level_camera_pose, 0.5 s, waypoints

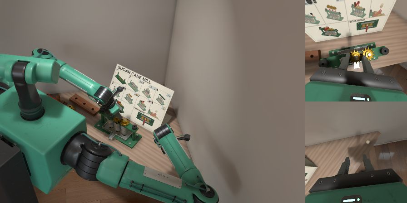R 224 1271 904, 41 91 8, 19 0 -98, 41. L -82 1292 1177, 33 91 24, 60 0 -80, 39. Base. Camera 1443, 6 71 71, 100 -8 0
R556818476541591508519500402041 L479823544533591524560500420039 B500500500

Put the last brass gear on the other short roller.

L468814550531591526564500423039
